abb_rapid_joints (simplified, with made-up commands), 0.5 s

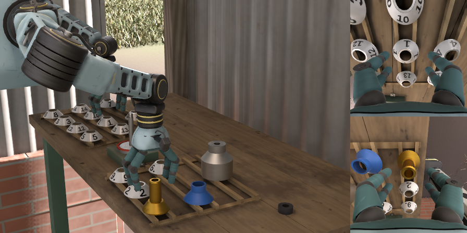R joints 96 103 -126 135 -113 71 37, 275 -365 87, -1 0 -100, -100 1 1, 69, tips 19 -42 131, 19 44 131, -19 45 131, -19 -45 131. L joints 96 64 -125 109 -98 61 54, 418 297 72, 0 0 -100, 99 12 0, 76, tips 19 46 131, 19 -46 131, -19 -46 131, -19 46 131. Torso joints 804. Base. Camera -206 -1428 599, 44 85 -29, 89 -46 -2
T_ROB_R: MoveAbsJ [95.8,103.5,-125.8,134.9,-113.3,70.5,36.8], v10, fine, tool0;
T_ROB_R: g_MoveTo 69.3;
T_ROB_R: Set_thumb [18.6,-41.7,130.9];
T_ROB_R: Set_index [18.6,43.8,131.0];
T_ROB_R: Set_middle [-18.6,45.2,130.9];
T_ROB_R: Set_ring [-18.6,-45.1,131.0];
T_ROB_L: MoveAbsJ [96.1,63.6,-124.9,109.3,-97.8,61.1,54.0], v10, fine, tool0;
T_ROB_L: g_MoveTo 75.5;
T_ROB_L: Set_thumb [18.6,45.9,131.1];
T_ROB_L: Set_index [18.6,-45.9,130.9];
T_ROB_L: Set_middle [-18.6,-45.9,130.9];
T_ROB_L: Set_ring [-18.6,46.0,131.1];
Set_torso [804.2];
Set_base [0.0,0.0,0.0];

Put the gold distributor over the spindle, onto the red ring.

T_ROB_R: MoveAbsJ [95.4,102.9,-126.4,134.5,-113.9,69.4,37.2], v10, fine, tool0;
T_ROB_R: g_MoveTo 44.5;
T_ROB_R: Set_thumb [18.6,-30.8,131.0];
T_ROB_R: Set_index [18.6,30.6,131.2];
T_ROB_R: Set_middle [-18.6,31.9,131.1];
T_ROB_R: Set_ring [-18.6,-31.9,131.2];
T_ROB_L: Set_thumb [18.6,46.5,131.1];
T_ROB_L: Set_index [18.6,-45.6,131.5];
T_ROB_L: Set_middle [-18.6,-45.6,131.5];
T_ROB_L: Set_ring [-18.6,46.4,131.1];
Set_base [0.1,0.0,0.0];
